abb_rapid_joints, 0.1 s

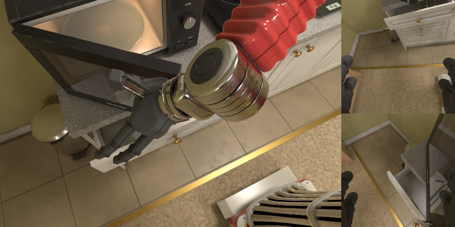R joints -41 117 25 106 -124 54 -2, 572 -528 403, 57 -39 -73, -56 -83 0, 126, tips 18 -74 147, 18 74 147, -18 74 147, -18 -74 147. L joints 60 40 -49 129 -104 72 -108, 431 16 467, 27 -70 -66, -94 -5 -34, 126, tips 18 74 147, 18 -74 147, -18 -74 147, -18 74 147. Torso joints 582. Camera 548 -347 779, -17 -37 -92, -90 43 0
T_ROB_R: MoveAbsJ [-40.9,116.8,24.6,106.3,-123.9,54.1,-2.3], vmax, fine, tool0;
T_ROB_R: g_MoveTo 126.1;
T_ROB_R: Set_thumb [18.4,-73.9,146.7];
T_ROB_R: Set_index [18.4,73.7,146.7];
T_ROB_R: Set_middle [-18.4,73.7,146.7];
T_ROB_R: Set_ring [-18.4,-73.7,146.7];
T_ROB_L: MoveAbsJ [60.3,40.4,-48.6,128.8,-104.0,71.6,-108.1], vmax, fine, tool0;
T_ROB_L: g_MoveTo 126.1;
T_ROB_L: Set_thumb [18.4,74.0,146.6];
T_ROB_L: Set_index [18.4,-74.1,146.5];
T_ROB_L: Set_middle [-18.4,-74.1,146.5];
T_ROB_L: Set_ring [-18.4,74.1,146.5];
Set_torso [581.9];

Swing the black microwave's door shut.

T_ROB_R: MoveAbsJ [-39.5,115.2,23.8,107.1,-124.4,54.4,-3.0], vmax, fine, tool0;
T_ROB_R: Set_thumb [18.4,-73.8,146.7];
T_ROB_R: Set_index [18.4,73.6,146.7];
T_ROB_R: Set_middle [-18.4,73.6,146.7];
T_ROB_R: Set_ring [-18.4,-73.6,146.7];
T_ROB_L: MoveAbsJ [60.4,40.4,-48.6,128.9,-104.1,71.7,-108.0], vmax, fine, tool0;
